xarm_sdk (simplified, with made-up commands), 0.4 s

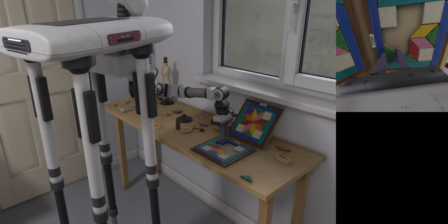R 580 -230 56, 0 -13 -99, -100 4 0, 30. Base. Camera -643 -947 741, 69 62 -36, 66 -75 -4
arm.set_servo_cartesian([579.8, -229.8, 56.2, -180.0, -7.7, -92.2])
arm.set_gripper_position(229)
base.move(0.0, 0.0, 0.0)

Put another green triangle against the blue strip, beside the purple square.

arm.set_servo_cartesian([584.3, -265.3, 44.6, -179.6, -8.3, -100.2])
arm.set_gripper_position(205)
base.move(0.1, 0.2, 0.0)
